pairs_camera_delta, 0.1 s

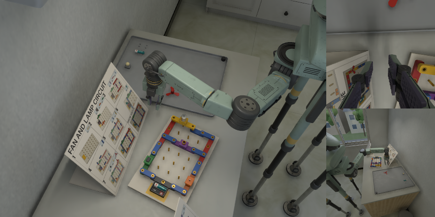R -38 -25 1412, -3 58 81, 95 28 -16, 28. Base. Camera 1227, 3 -58 -82

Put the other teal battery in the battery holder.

position x=-7 y=-42 z=+31 rotation rx=+0.1 ry=+7.3 rz=+10.1
